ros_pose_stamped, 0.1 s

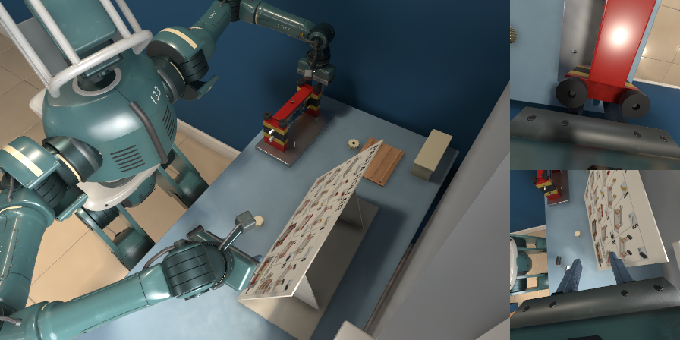R 458 -90 278, -7 57 -82, 100 5 -5, 50. L 244 548 72, -1 -10 -99, -100 5 0, 30. Base. Camera 695 -306 950, -39 46 -80, 81 58 -7
right_pose: {position: {x: 0.4576, y: -0.0903, z: 0.2781}, orientation: {x: -0.665, y: -0.685, z: -0.188, w: 0.232}}
right_gripper: {position: 0.0503}
left_pose: {position: {x: 0.2443, y: 0.5485, z: 0.0715}, orientation: {x: 0.690, y: -0.722, z: 0.033, w: 0.038}}
left_gripper: {position: 0.0301}
base: {forward: 0.0000, left: 0.0000, turn_left: 0.000}

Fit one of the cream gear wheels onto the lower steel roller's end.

right_pose: {position: {x: 0.4576, y: -0.0905, z: 0.2781}, orientation: {x: -0.665, y: -0.685, z: -0.188, w: 0.232}}
left_pose: {position: {x: 0.2442, y: 0.5476, z: 0.0715}, orientation: {x: 0.690, y: -0.722, z: 0.034, w: 0.039}}
left_gripper: {position: 0.0451}
base: {forward: 0.0000, left: -0.0002, turn_left: 0.000}
